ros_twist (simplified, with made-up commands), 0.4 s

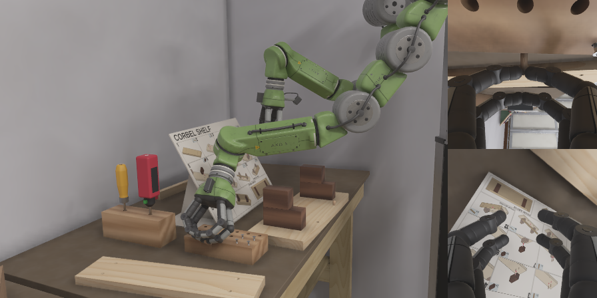R 458 -132 221, 14 2 -99, -17 99 0, 39, tips 18 -28 147, 18 27 147, -18 27 147, -18 -27 147. L 620 345 55, 25 58 -77, -92 40 0, 2, tips 18 10 130, 18 -8 131, -18 -6 130, -18 6 130. Base. Camera 481 1224 420, 9 -98 -17, -100 -9 -4

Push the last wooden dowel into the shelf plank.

right_twist: {linear: {x: 0.000, y: 0.000, z: 0.000}, angular: {x: 0.00, y: 0.00, z: 0.00}}
right_gripper: {position: 0.039}
right_thumb: {thumb_x: 0.000, thumb_y: 0.000, thumb_z: 0.000}
right_index: {index_x: 0.000, index_y: 0.000, index_z: 0.000}
right_middle: {middle_x: 0.000, middle_y: 0.000, middle_z: 0.000}
right_ring: {ring_x: 0.000, ring_y: 0.000, ring_z: 0.000}
left_twist: {linear: {x: -0.013, y: -0.028, z: -0.011}, angular: {x: -0.45, y: 0.18, z: -0.01}}
left_gripper: {position: 0.000}
left_thumb: {thumb_x: 0.000, thumb_y: 0.000, thumb_z: 0.000}
left_index: {index_x: 0.000, index_y: 0.000, index_z: 0.000}
left_middle: {middle_x: 0.000, middle_y: 0.000, middle_z: 0.000}
left_ring: {ring_x: 0.000, ring_y: 0.000, ring_z: 0.000}
cmd_vel: {linear: {x: 0.000, y: 0.000}, angular: {z: 0.000}}
